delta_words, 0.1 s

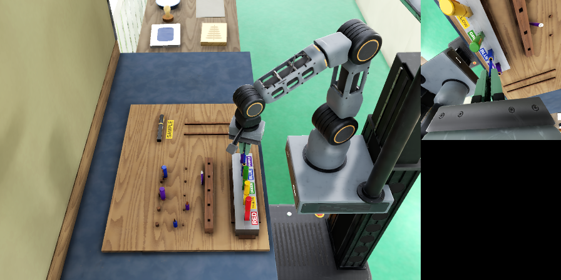R 98 903 811, 1 100 0, -95 0 30, 6. Base. Camera 1088, -1 73 68, 100 1 0

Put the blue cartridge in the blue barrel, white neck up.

R down 12 tipaway 0 close 1 B500500500
